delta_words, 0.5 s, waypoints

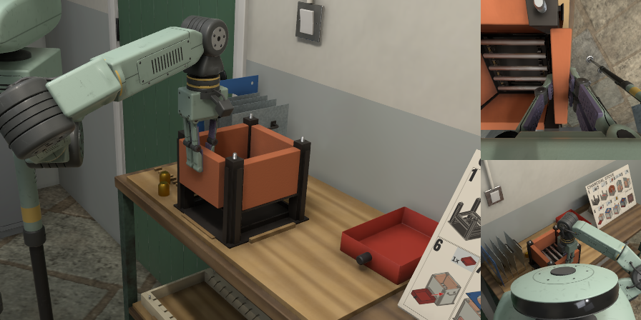R -61 434 1028, 0 100 0, -80 0 -60, 22. Base. Camera 600, 1 39 92, 100 -4 0

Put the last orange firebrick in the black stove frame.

R right 12 down 3 away 10 close 21 B500500500
